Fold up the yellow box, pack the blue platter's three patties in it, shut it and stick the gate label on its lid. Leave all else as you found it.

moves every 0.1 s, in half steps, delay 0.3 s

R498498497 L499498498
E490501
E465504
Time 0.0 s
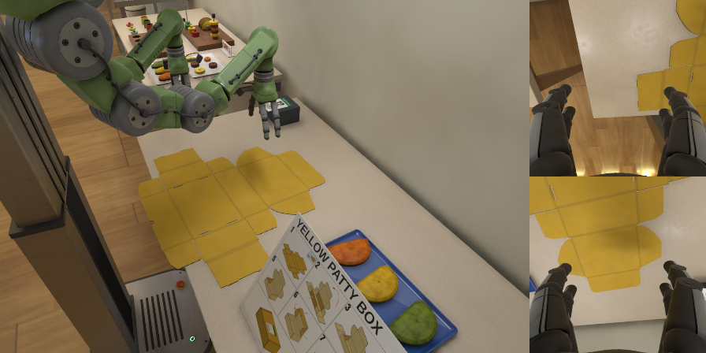C540 R496650496500600500466500594126t518426647i518574647m482574647r482426647e451603435 L421653552500600500534500406126t518574647i518426647m482426647r482574647e385608486

E432508
L499498496 E406511
R500498497 E397512
E409510
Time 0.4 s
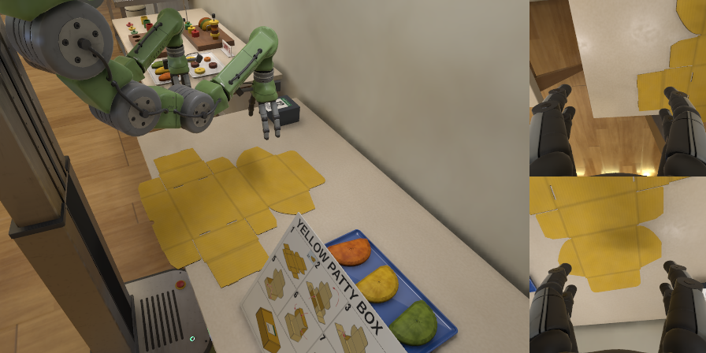C540 R496650496500600500466500594126t518426647i518574647m482574647r482426647e451603435 L421653552500600500534500406126t518574647i518426647m482426647r482574647e385608486

E439506
hold
hold
hold
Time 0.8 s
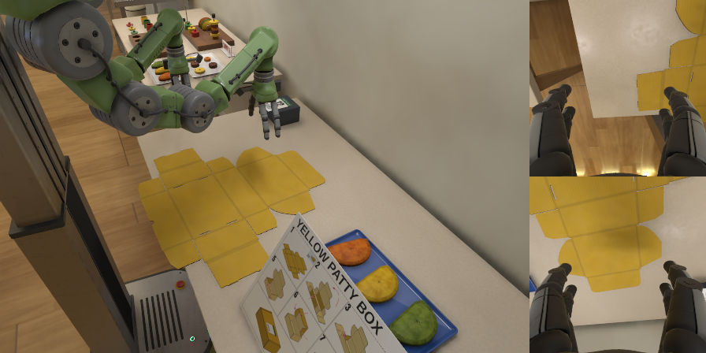C540 R496650496500600500466500594126t518426647i518574647m482574647r482426647e451603435 L421653552500600500534500406126t518574647i518426647m482426647r482574647e385608486

hold
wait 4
Re502498501 Le502516505
hold
hold
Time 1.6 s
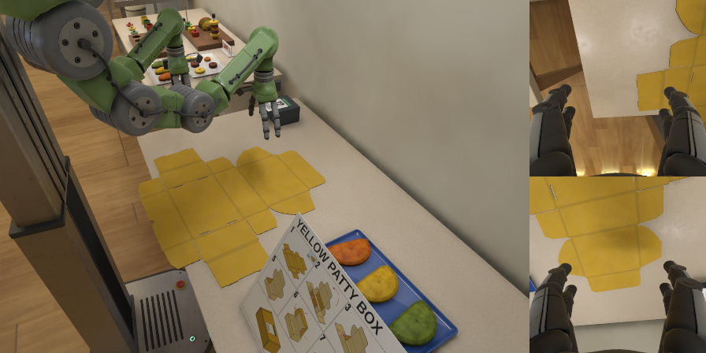C540 R496650496500600500466500594126t518426647i518574647m482574647r482426647e451603435 L421653552500600500534500406126t518574647i518426647m482426647r482574647e385608486

hold
hold
B497500500
B490502502
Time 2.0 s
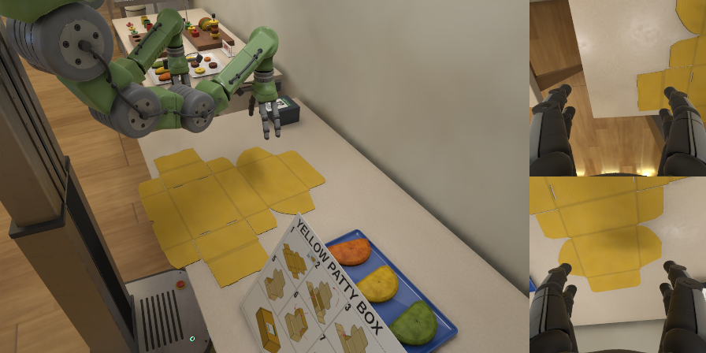C540 R496650496500600500466500594126t518426647i518574647m482574647r482426647e451603435 L421653552500600500534500406126t518574647i518426647m482426647r482574647e385610486

B479504504
B468506505
B457507507
B449508508
B442509510
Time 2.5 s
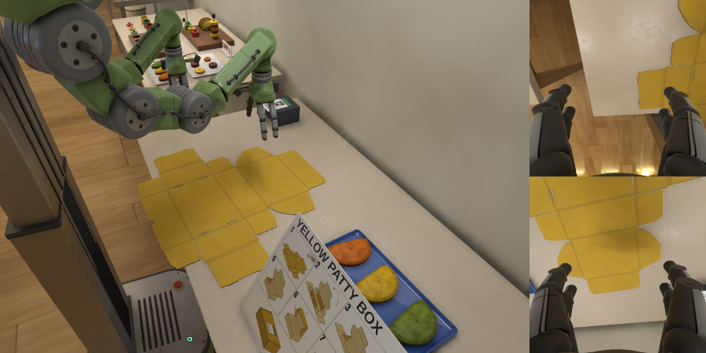C540 R493650496499600500465500594126t518426647i518574647m482574647r482426647e446603435 L417653551499600500534500406126t518574647i518426647m482426647r482574647e381610485

B437510510
B434511511
B434511511
B434511511
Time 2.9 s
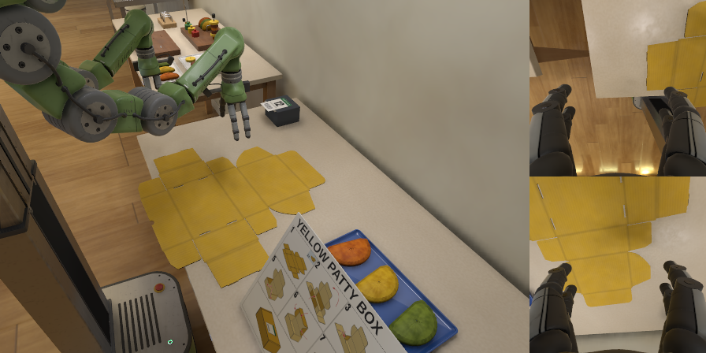C540 R469649494500600500463500593126t518426647i518574647m482574647r482426647e425603432 L392653548500600500537500407126t518574647i518426647m482426647r482574647e359610481

B437510511
B441510510
B448509509
B456507507
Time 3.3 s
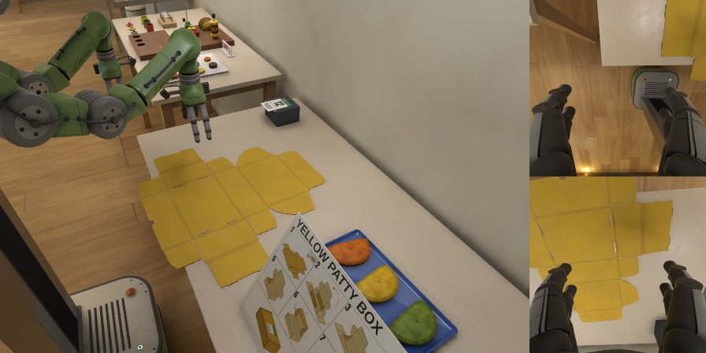C540 R439649492500600500460500592126t518426647i518574647m482574647r482426647e398603428 L360653543500600500540500408126t518574647i518426647m482426647r482574647e329610475

B466506506
B476504504
B487502502
hold
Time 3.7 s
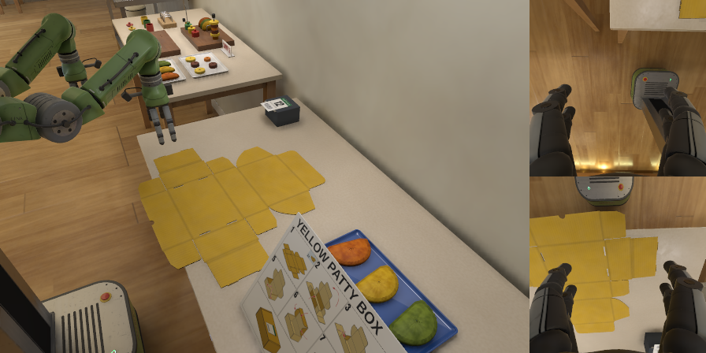C540 R413649489500600500458500591126t518426647i518574647m482574647r482426647e375603424 L334653538500600500542500409126t518574647i518426647m482426647r482574647e305610469

hold
hold
hold
hold
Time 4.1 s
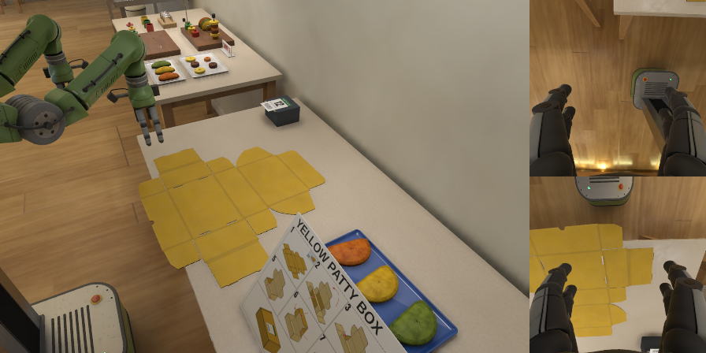C540 R406649487500600500457500590126t518426647i518574647m482574647r482426647e368603423 L326653536500600500543500410126t518574647i518426647m482426647r482574647e298610467

hold
hold
hold
hold
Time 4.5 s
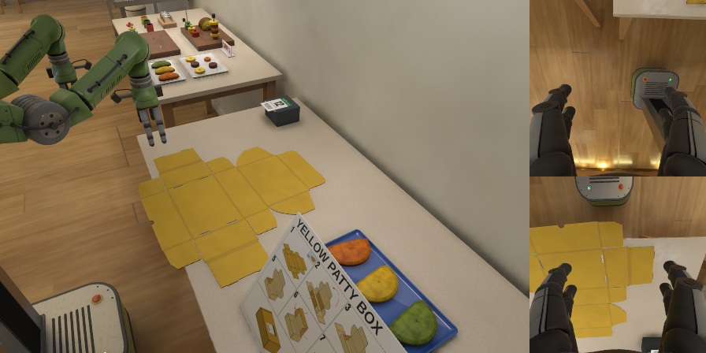C540 R408650488500600500457500590126t518426647i518574647m482574647r482426647e368603423 L328653537500600500543500410126t518574647i518426647m482426647r482574647e298610468

hold
hold
L499498497500502500500
L505498498501508498500
